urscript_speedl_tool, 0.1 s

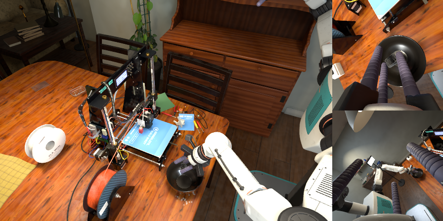R 336 254 934, -58 7 -81, -81 -2 58, 116. L 65 875 541, -52 84 17, 66 27 70, 39. Camera 1003, 0 70 71, 100 0 0

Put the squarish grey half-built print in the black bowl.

speedl(in_tool([0.000, 0.000, 0.000, 0.00, 0.00, 0.00]), a=5) # right
rq_move(0) # right
speedl(in_tool([-0.013, -0.005, -0.006, -0.01, -0.06, 0.00]), a=5) # left
rq_move(206) # left
